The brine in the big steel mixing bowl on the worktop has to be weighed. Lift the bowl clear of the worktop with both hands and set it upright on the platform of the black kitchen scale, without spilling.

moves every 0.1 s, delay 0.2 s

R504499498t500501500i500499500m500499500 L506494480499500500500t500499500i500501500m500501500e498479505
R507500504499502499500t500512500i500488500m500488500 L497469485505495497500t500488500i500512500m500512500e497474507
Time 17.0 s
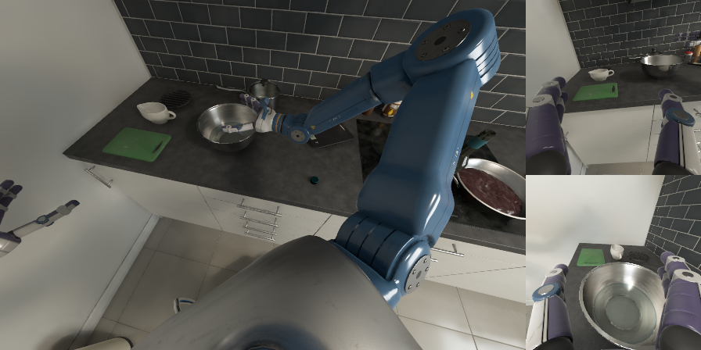C554 R474597381409506540539484591126t500425646i512574647m488574647e575532324 L363598301522507597596518478126t500575645i512426647m488426647e377576165

R506499508498501498500 L494460488508492491500i500512500m500512500e498476506
R504499512495500496500t500510499i500489499m500489499 L502485488495497488500t500489500i500511500m500511500e497452520
R502498518493500495500t500507499i500490499m500490499 L511508491482505498500t500493499i500511499m500511499e498422539
R502495526491501493500t500506500i500489500m500489500 L509498505481506500500t500494500i500511500m500511500
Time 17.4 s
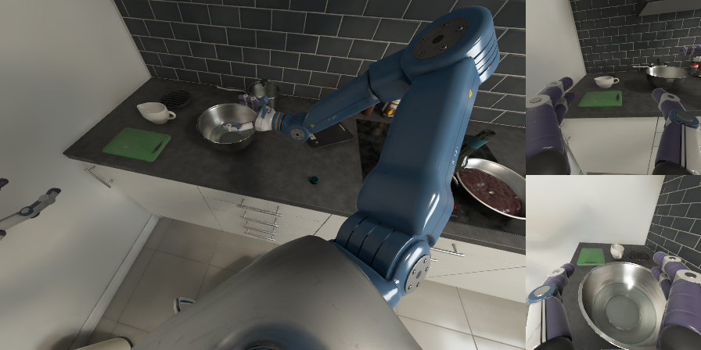C554 R473597383409508540538485591109t500436646i512562647m488562647e574532324 L359590303516501599598511484110t500564646i512437647m488437647e377570166

R504494533489503492500t500506500i500488500m500488500 L504482520484503494500t500494500i500511500m500511500
R506490538488505492500t500506500i500488500m500488500 L505478531485502490500t500494500i500512500m500512500
R507487540487507492500t500507500i500488500m500488500 L510481537486502490500t500493500i500512500m500512500
R506484540487508493500t500508500i500488500m500488500 L513486540486501489500t500492500i500512500m500512500
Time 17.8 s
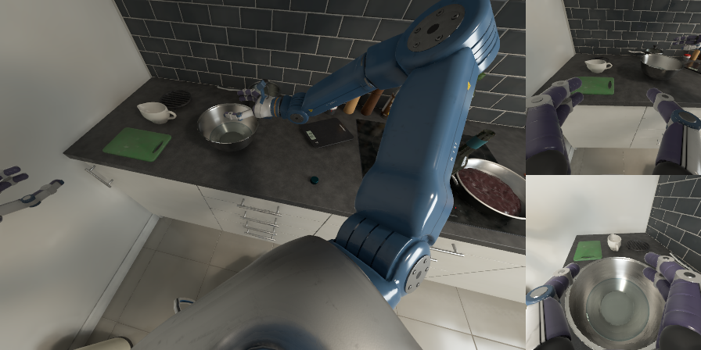C554 R473596393410520539538493592092t500442646i512551647m488551647e569528323 L361591308522522595597502477092t500558646i512448647m488448647e379542181

R506483538488508494500t500509500i500488500m500488500 L516490540486500489500t500491500i500512500m500512500
R505485533488508495500t500509500i500495500m500495500 L519494539486500489500t500491500i500505500m500505500
R504487529488507495500t500509500i500495500m500495500 L524497540485500489500t500491500i500505500m500505500
R503493523487506494500t500509500 L527501540485499489500t500491500i500503500m500503500
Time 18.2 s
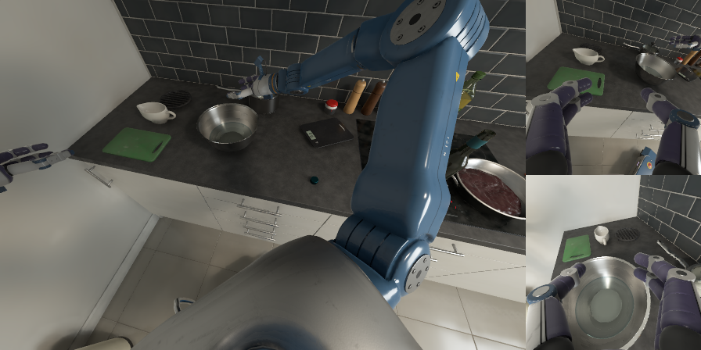C554 R475590411417537541546506588065t500453646i512536647m488536647e561524323 L367585327530538587595480476066t500547646i512464647m488464647e389522210

R503499517486506494500t500501500i500498500m500498500 L529504540486498489500t500497500i500501500m500501500
R504505510486505493500t500506499i500493499m500493499 L531508538486497490500t500494499i500507499m500507499
R505510505486505492500t500505500i500499500m500499500 L534511537486497490500t500495500i500502500m500502500
R508514501487505491500 L536513534486496490500t500495500i500501500m500501500
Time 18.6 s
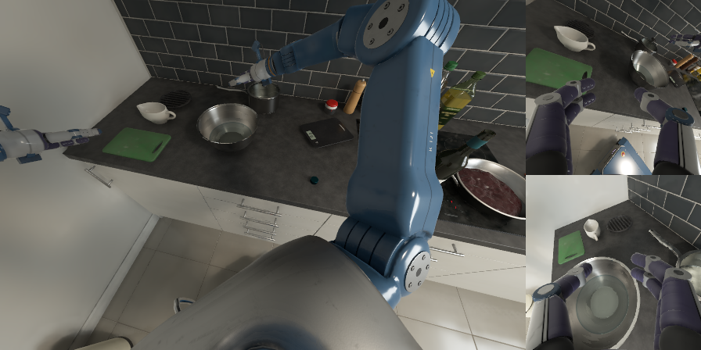C554 R475589421424551539554518582055t500460646i512533647m488533647e552524324 L378587344536551578590461483056t500539646i512466647m488466647e400518233

R510517499487505490500t500503500i500499500m500499500 L539515533486496489500t500495500i500503500m500503500
R512517498487505490500t500502500i500501500m500501500 L540517531487495490500t500499500i500499500m500499500
R513519497488506489500 L541519530487495490500
R515519496489506489500 L541520527487494490500
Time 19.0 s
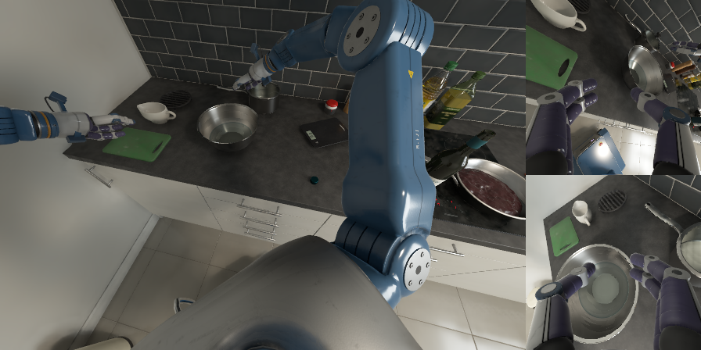C554 R477594422432565533560524576048t500466645i512531647m488531647e546527327 L391592358540560569585448496047t500534646i512469647m488469647e411523251

R517519495489507488500 L542522525487493490500
R519519494489507488500 L543523522488492490500
R520518494490508488500 L544525518487492490500
R520516494491507488500 L542525514488492490500
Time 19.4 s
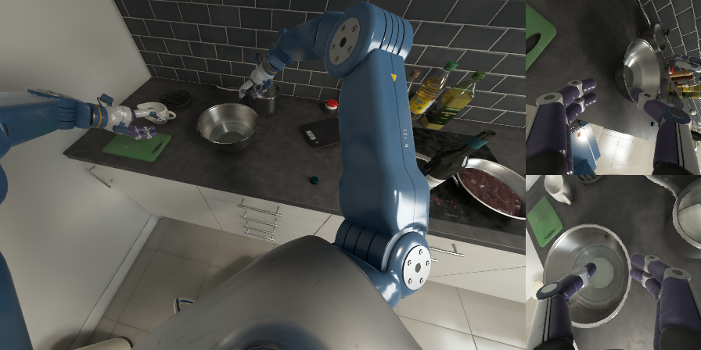C554 R483604421448582524571526565047t500467645i512531646m488531646e542530329 L410603372544568559575436517048t500533645i512469646m488469646e421532264

R518513494493507489500 L538523510489492491500
R515510494495505492500 L529517506492493493500
R512506495497504494500 L522513500494495495500
R508502496498503497500 L514508495497498497500
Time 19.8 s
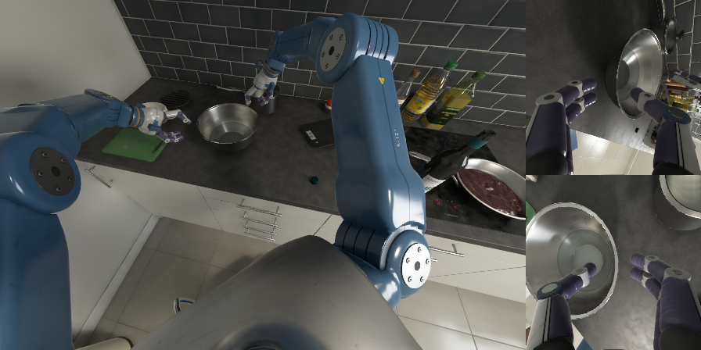C554 R490611419463591518580522555047t500467645i512532646m488532646e539533330 L425612379547571552564432536048t500533645i512468646m488468646e428542272

L508505492499499498500
hold
hold
hold
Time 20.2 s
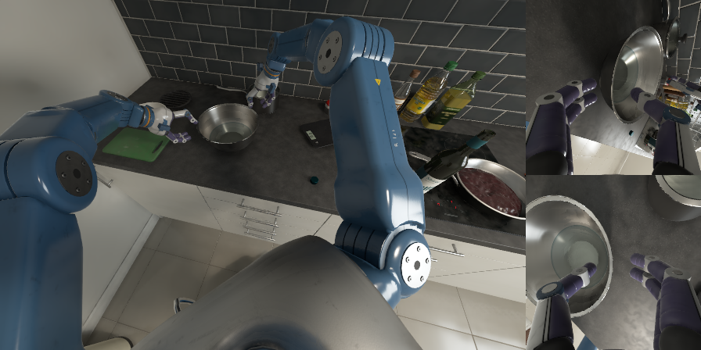C554 R492613419466593517583521553047t500467645i512532646m488532646e538534331 L428614381547571552560431541048t500533645i512468646m488468646e430545274

hold
hold
R504499496 L505503490
hold
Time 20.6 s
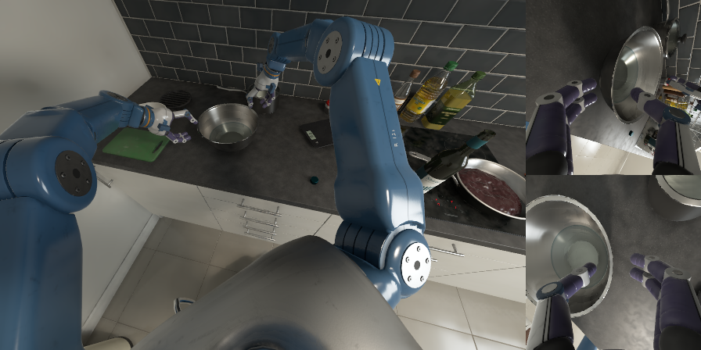C554 R492613419466593517582520553047t500467645i512532646m488532646e538534331 L428614381547571552560431540048t500533645i512468646m488468646e430545274

hold
hold
R502502496t500505500i500495500m500495500 L507506491499502499500t500495500i500505500m500505500
R501506496501501499500 L511509492499503498500
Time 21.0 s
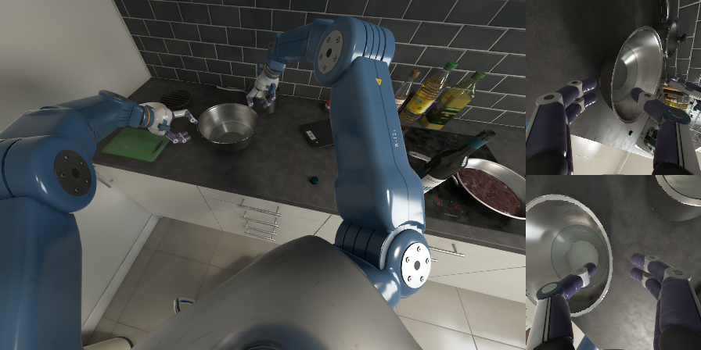C554 R492613419466593517582520553047t500467645i512532646m488532646e538534331 L428614381547571552560431540048t500533645i512468646m488468646e430545274

R498513496502502499500t500505500 L516515494500504498500t500495500i500505500m500505500
R496518496502503500500t500505500i500495500m500495500 L520520494500505498500t500495500i500505500m500505500
R495522496t500502500i500499500m500499500 L520524494500505498500t500499500i500501500m500501500
R495522496501501500500t500508498i500494499m500494499 L518526494t500494498i500504499m500504499
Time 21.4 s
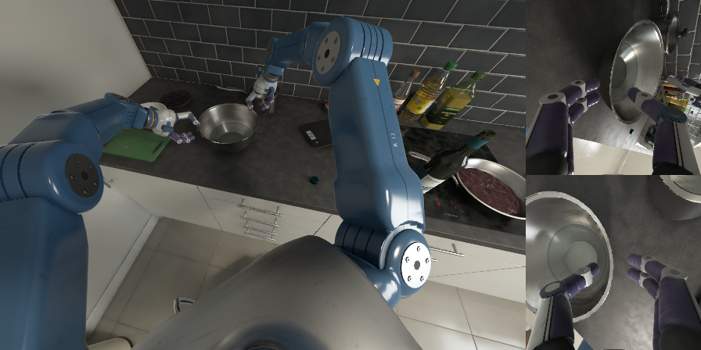C554 R491615419467593518583519552039t500471645i512527646m488527646e538534331 L431616382549570551561430538039t500529646i512473646m488473646e430547275

R495519496t500503500i500498500m500498500 L514525493t500499500i500500501m500500501
R497515496t500508498i500494499m500494499 L512520491t500495499i500504499m500504499
R499510496t500503501i500496501m500496501 L511516490t500494499i500505499m500505499
R501507497t500503501 L511513489t500496499i500503499m500504499
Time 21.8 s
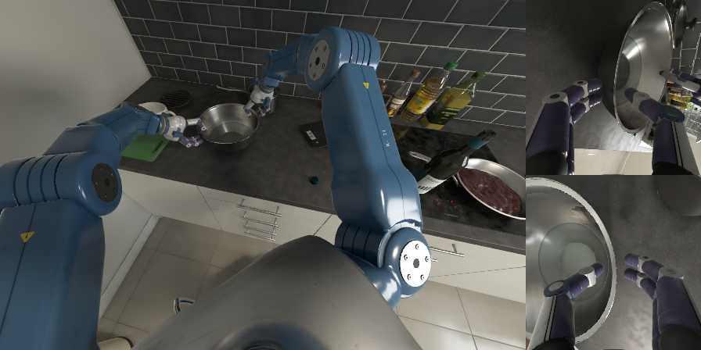C554 R487625418467592519584519551028t500478645i512523646m488523646e535537332 L436624384552569550562429535032t500524645i512476647m488475646e431555278

R502504497t500502502i500497501m500497501 L509510488t500496499i500505499m500505499
Rt500504500i500495500m500495500 Lt500496499i500506499m500504499
Rt500505500i500494500m500494500 Lt500495499i500506499m500505499
Rt500506500i500499500m500494500 Lt500495499i500506499m500505499
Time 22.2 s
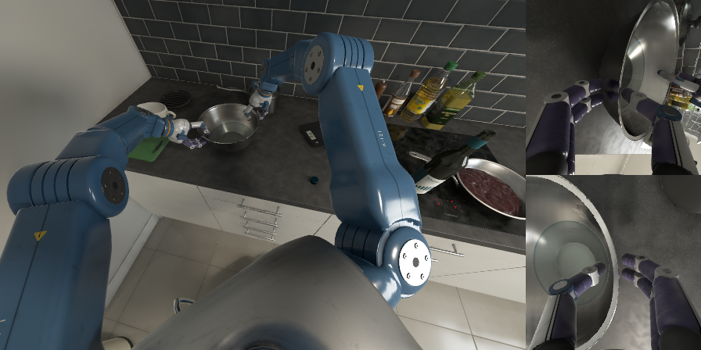C554 R486629418467592519584519551020t500482646i512519647m488519647e533539333 L438628385552569550562429534023t500519644i512479646m488480645e431558279

Rt500505500m500494500 Lt500495499i500507498m500505499
Rt500505500m500499500 L506504486t500495499i500508498m500505499
Rt500505500i500499499m500500499 Lt500495499i500508498m500506499
Rt500503500 Lt500495499i500509498m500507499
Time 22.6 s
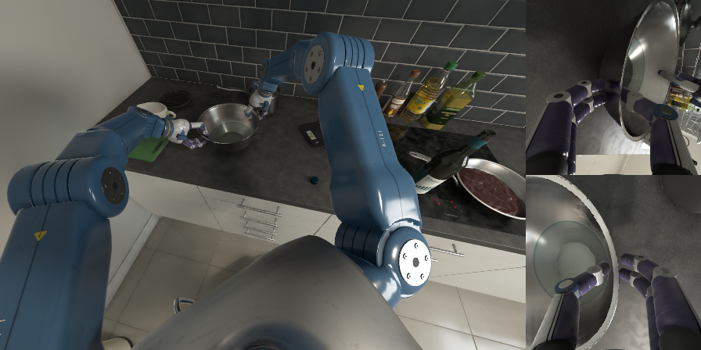C554 R487628418467592520584519551011t500488646i512518647m488514648e534539333 L438628385552569550561429534014t500513643i512482646m488484645e431559279

Rt500507496i500490497m500489496 Lt500495499i500509498m500507499
Rt500514492i500483494m500482493 Lt500494498i500510497m500508498
Rt500520489i500479492m500478491 Lt500493497i500511496m500510497
Rt500519489 Lt500492497i500513496m500511497
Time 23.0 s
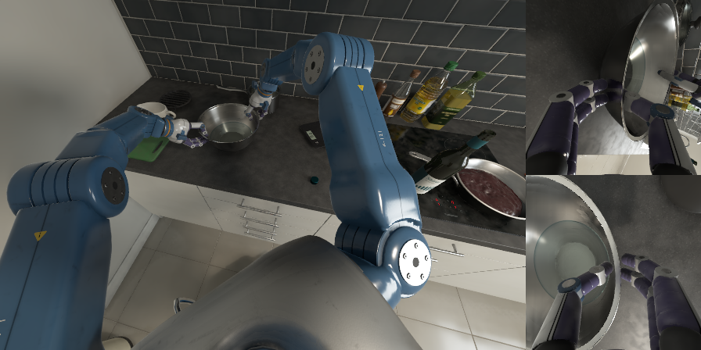C554 R487629418467592520584519551009t500491646i512519647m488515647e534539333 L438628385552569550561429534008t500510642i512484646m488486645e431558279

Rm500481492 Lm500512496
R503494496m500482492 L507501485t500491496i500514495
R503490496 L507497486m500513495
R503485496 L506491486t500490495i500515494m500514495
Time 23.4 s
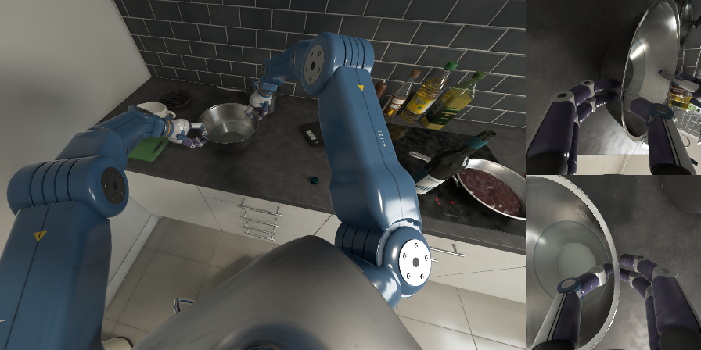C554 R487629418467592520584519551005t500492645i512517647m488512647e534539332 L438628385552570550562429535007t500509642i512484646m488486646e431558278

R503479496 L506485486i500516494
R503472495 L506479485t500489494i500516493m500515494
R505468495 L508475486t500488494i500517493
R511468496501501499500 L513475488501501496500m500516494
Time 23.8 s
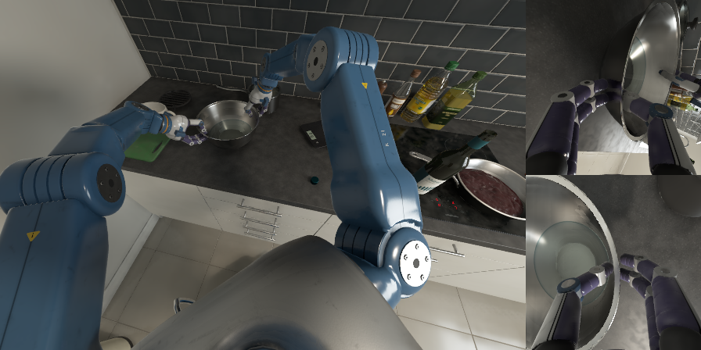C554 R487624418467592520584519551005t500492644i512517647m488512647e534537331 L438623385552570549562429535006t500509642i512484646m488486646e432556278

R519472497 L520478490504502493500m500516493
R525483498501502498500 L527489492506502491500
R529495499501502498500 L530495494507502489500
R530506499501502497500 L531506495508503489500
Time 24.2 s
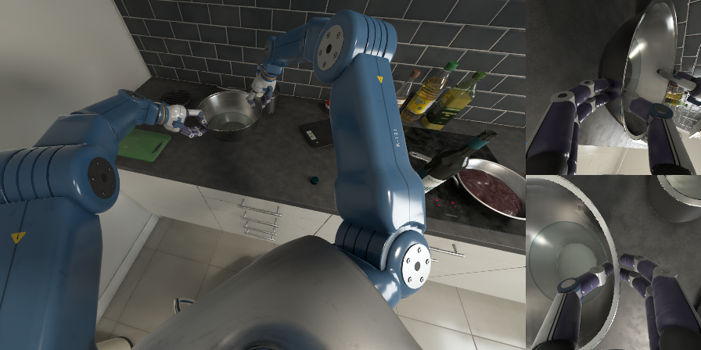C554 R490614418468592521584518551005t500492644i512517647m488512647e538532329 L441614386555567551560426532007t500509643i512485646m488486646e434550277

R527513499500502497500 L528512496508503489500
R522516498 L523516495507502490500
R516514497501501498500 L518512494506501492500
R513510495501501498500 L515509491504501493500t500484491m500519494
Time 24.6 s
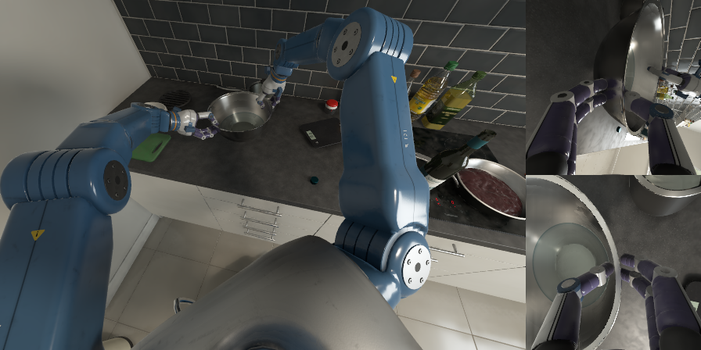C554 R500616420471593522586515549005t500493644i512518647m488512647e543532329 L451616388564554554551417523011t500511644i512484647m488483645e436553278

R509505494t500517491i500479492 L512504490503501494500
R506502494
R504500494
hold
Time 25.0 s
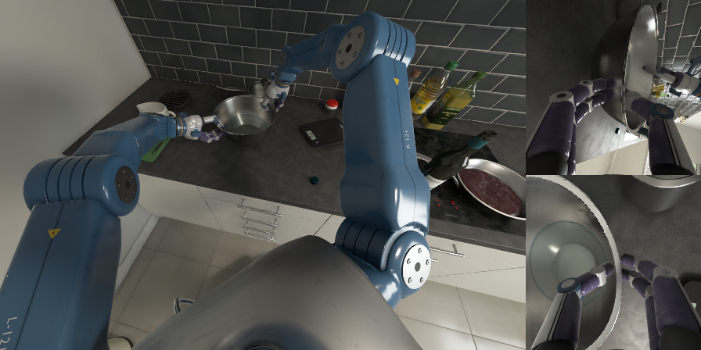C554 R504621420472593524586514548005t500493644i512518647m488512647e546533330 L455620388567550555548414520013t500512644i512482647m488482645e436558279

L506500489
hold
R503500494 L506501489
R503503494 L506504489502500496500
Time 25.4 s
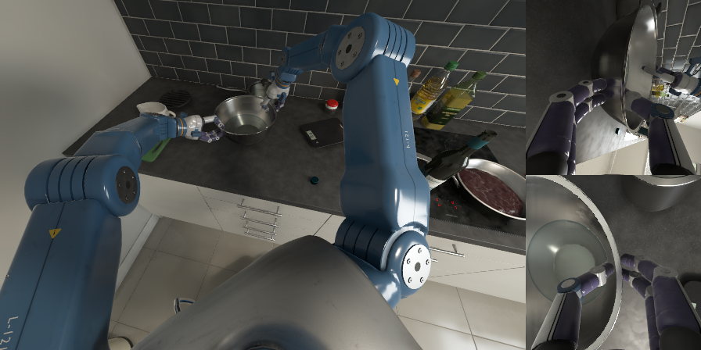C554 R504621420472593524586514548005t500493644i512518647m488512647e546533330 L455620388567550555548414520014t500513644i512482647m488482645e436558279

R503508494 L506508489
R503512494 L506511489
R503512495 L506512489
R503510494 L506511489
